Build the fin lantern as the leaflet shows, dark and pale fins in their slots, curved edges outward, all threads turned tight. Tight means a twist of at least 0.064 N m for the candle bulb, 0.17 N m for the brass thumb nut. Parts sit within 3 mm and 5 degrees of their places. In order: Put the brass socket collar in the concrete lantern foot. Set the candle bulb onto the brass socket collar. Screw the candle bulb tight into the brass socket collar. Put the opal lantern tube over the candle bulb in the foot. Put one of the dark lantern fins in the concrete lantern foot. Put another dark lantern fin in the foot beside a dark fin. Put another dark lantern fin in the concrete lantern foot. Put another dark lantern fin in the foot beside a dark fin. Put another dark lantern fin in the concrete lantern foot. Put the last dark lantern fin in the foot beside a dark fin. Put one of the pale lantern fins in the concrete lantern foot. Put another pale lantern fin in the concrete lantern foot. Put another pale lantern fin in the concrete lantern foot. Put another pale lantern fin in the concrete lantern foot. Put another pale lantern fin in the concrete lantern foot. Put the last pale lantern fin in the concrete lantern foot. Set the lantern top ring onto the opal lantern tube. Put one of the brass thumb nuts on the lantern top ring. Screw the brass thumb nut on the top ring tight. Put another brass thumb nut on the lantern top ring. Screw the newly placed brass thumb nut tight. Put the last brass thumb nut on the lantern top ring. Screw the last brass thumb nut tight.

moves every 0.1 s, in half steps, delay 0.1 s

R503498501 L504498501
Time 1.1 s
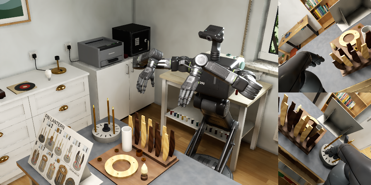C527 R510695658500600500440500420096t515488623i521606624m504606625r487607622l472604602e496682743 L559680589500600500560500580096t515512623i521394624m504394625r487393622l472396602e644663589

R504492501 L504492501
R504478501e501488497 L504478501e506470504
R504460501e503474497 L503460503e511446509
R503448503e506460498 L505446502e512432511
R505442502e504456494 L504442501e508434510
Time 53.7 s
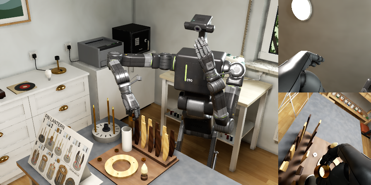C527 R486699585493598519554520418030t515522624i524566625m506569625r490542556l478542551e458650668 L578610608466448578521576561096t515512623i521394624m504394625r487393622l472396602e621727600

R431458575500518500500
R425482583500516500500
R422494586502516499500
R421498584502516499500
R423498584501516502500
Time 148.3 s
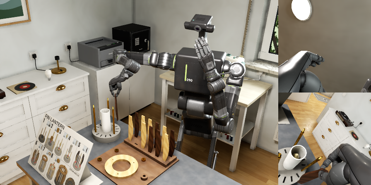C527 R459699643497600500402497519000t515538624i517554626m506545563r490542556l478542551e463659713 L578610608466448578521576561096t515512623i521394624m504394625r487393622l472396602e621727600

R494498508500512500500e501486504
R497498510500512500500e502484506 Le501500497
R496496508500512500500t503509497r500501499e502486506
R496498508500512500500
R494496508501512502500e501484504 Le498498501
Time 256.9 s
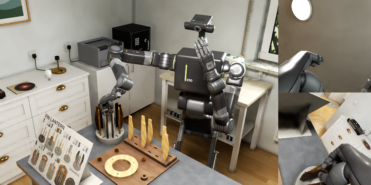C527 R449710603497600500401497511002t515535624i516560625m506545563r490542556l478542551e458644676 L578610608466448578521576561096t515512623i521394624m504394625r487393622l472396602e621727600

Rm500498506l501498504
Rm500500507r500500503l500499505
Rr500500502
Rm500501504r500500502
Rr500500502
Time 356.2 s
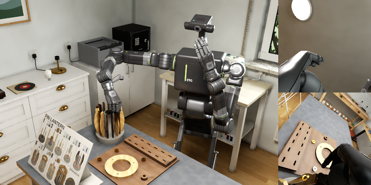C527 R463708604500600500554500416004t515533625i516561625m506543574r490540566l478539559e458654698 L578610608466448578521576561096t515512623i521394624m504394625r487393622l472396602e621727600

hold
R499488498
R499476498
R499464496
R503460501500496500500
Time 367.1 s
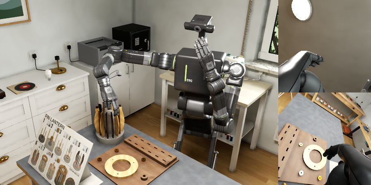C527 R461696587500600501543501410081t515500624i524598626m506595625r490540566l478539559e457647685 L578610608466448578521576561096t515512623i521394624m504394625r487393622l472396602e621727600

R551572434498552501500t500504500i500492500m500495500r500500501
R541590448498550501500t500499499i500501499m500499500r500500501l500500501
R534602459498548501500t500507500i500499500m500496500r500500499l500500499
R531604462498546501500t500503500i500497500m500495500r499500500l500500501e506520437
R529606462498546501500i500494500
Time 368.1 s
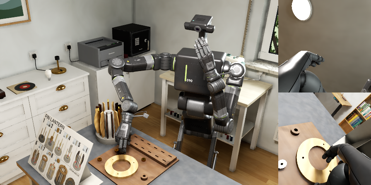C527 R479742563501600501465501406060t515510625i523586626m506584625r490540566l479539560e461656654 L578610608466447578521576561096t515512623i521394624m504394625r487393622l472396602e621727600

R502534499498504501500t500501500i500499500m500499500
Rt500503500i500498500m500498500
Rt500499500i500499500m500501500
Rl500500501
hold
R503508501
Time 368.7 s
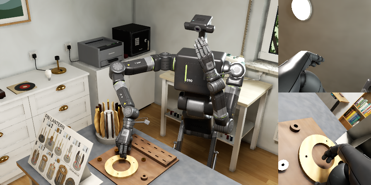C527 R479749563500600500462500408057t515511625i523584626m506583625r490540566l478539559e463662650 L578610608466448578521576561096t515512623i521394624m504394625r487393622l472396602e621727600

R503526501e505510490
R503538503
R503538501
R504528501
hold
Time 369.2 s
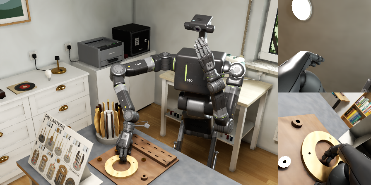C527 R479756563501600500462500408058t515511625i523584626m506583625r490540566l478539560e464666648 L578610608466447578521576561096t515512623i521394624m504394625r487393622l472396602e621727600

hold
hold
Rt500505500i500496500m500495500
hold
Ri500495500m500495500
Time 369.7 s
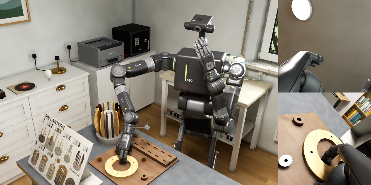C527 R479757563500600500462500408054t515512625i523582626m506581625r490540566l478539560e464667648 L578610608466448578521576561096t515512623i521394624m504394625r487393622l472396602e621727600

Rt500504500i500495500m500495500
R503498501t500504500i500495500m500495500
Rt500504500i500494500m500495500
Rt500504500i500494500m500495500
Rt500504500i500494500m500495500
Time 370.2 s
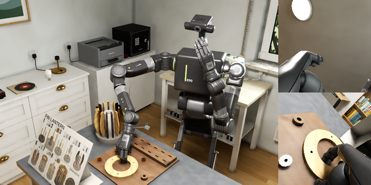C527 R479757563500600500462500408040t515518625i523574626m506574625r490540566l478539560e464667648 L578610608466448578521576561096t515512623i521394624m504394625r487393622l472396602e621727600

Rt500500499i500499500m500498500
Rt501511498i500495499m500496499l501500499
Rt501522495i499490497m500492497r500500497l501500497
Rt502530492i499486496m499488495
R503488501r500500497
R502474499t502529491i499485496m499487495r500500497l501501497
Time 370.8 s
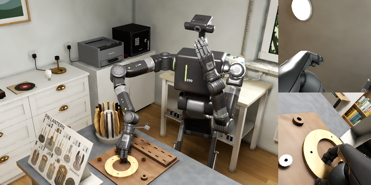C527 R479757563500600500462500408035t515521624i524571625m506571625r490540563l479539557e464666648 L578610608466448578521576561096t515512623i521394624m504394625r487393622l472396602e621727600

R502462499
R501458502t503528492m500486496r500500497
R503466501r500500497l500500498
hold
Rm499486495r500501498l500500498
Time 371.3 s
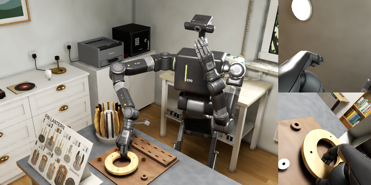C527 R479750563500600500462500408035t515521624i524571625m507572625r490540559l479540554e463663650 L578610608466448578521576561096t515512623i521394624m504394625r487393622l472396602e621727600

hold
hold
R500464506499496503500r499501499l500501499e494474513
R498430511499490503500
R491402522499478503500
R486394532501466502500t504528492r500501499l500501499
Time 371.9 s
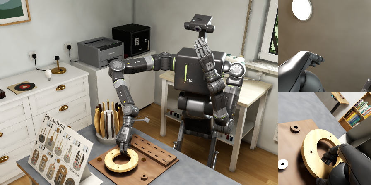C527 R478743564499600500465499406035t515521624i524571625m507571625r490541557l479541552e462658653 L578610607466447578521576561096t515512623i521394624m504394625r487393622l472396602e621727600

R481386536500462500500
R481386536500460500500
R481386536500460500500
R481386536499458503500
R478386539498458501500
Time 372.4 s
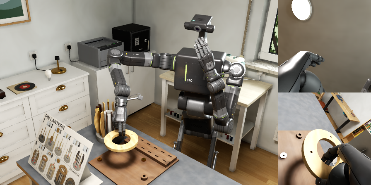C527 R473717572499600500495500400035t516521624i524571625m507571625r490542556l478542551e458646670 L578610608466448578521576561096t515512623i521394624m504394625r487393622l472396602e621727600

R474394547500456500500
R463414564500454500500
R453434580500454500500
R445462591500456500500
R441484599500458500500
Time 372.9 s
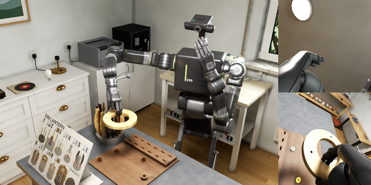C527 R465694586498600498533499406035t516521624i524571625m507571625r490542556l478542551e457647686 L578610608466448578521576561096t515512623i521394624m504394625r487393622l472396602e621727600

R440496601500460500500
R439498599500460500500
R438500602500458500500
R439502599500460500500
R440502597500462500500
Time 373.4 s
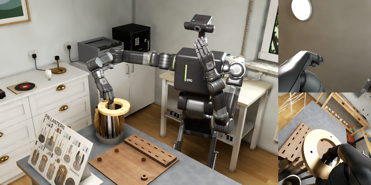C527 R447692614498600496567498426035t516521624i524571625m507571625r490542556l478542551e459654702 L578610608466448578521576561096t515512623i521394624m504394625r487393622l472396602e621727600

R445504591500464500500
R460512569500472500500
R474522543502482499500
R490530520
R498530505
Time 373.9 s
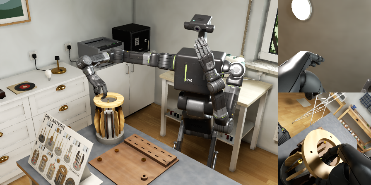C527 R437695631499600495582498443035t516521624i524571625m507571625r490542556l478542551e460655704 L578610608466448578521576561096t515512623i521394624m504394625r487393622l472396602e621727600

R500518500
R502504499
hold
hold
hold
R502506499500498500500
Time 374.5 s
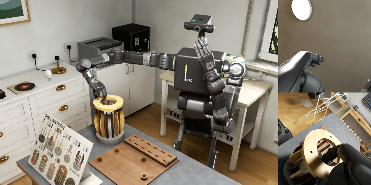C527 R436699631499600496583498444035t516521624i524571625m507571625r490542556l478542551e460656704 L578610608466448578521576561096t515512623i521394624m504394625r487393622l472396602e621727600

R500512500500496500500
R500514500500496500500
R502510499
R502510499
R502508499
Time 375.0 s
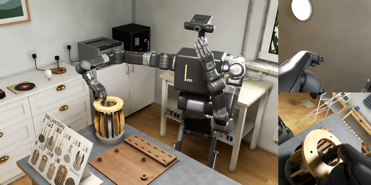C527 R436702631499600496584498446035t516521624i524571625m507571625r490542556l478542551e460656704 L578610608466448578521576561096t515512623i521394624m504394625r487393622l472396602e621727600

R502508499
R504508499
hold
hold
hold
